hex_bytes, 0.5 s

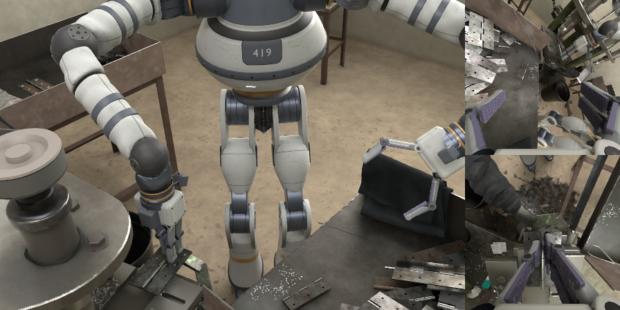R -177 749 708, 2 100 -1, 88 -2 -48, 9. L 245 634 726, -81 57 -13, -54 -65 54, 120. Camera 842, -4 59 80, 100 7 0

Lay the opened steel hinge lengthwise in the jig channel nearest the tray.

7D77AC8138137EF7EAF71800800800800800800000
